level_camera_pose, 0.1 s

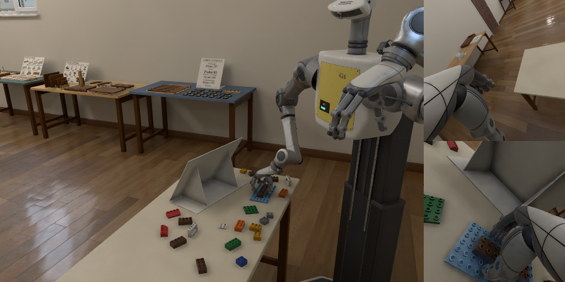R 242 887 1645, -1 100 0, -91 -1 41, 55, tips 13 15 134, 26 86 136, 7 86 135, -11 44 70. L 317 250 748, 0 100 0, 95 0 32, 104, tips 9 10 133, 25 -112 135, 6 -113 135, -11 -113 131. Base. Camera 917, -1 34 94, 100 2 0
R560722661499600500409499541055t500500500i500500500m500500500r500500500 L579563437500600500595500532104t500500500i500500500m500500500r500500500 B500500500

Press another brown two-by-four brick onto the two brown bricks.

Rr500500501
